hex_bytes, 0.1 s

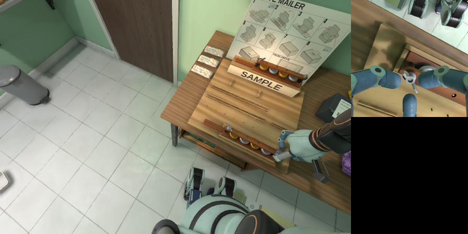R 386 525 97, 0 100 -1, -85 0 53, 24, tips 0 -20 132, 18 10 133, -17 10 132. Base. Camera 615, 0 91 41, 100 0 0

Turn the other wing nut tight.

7FF7FD835800800800E68800800800800800800800800800800800800
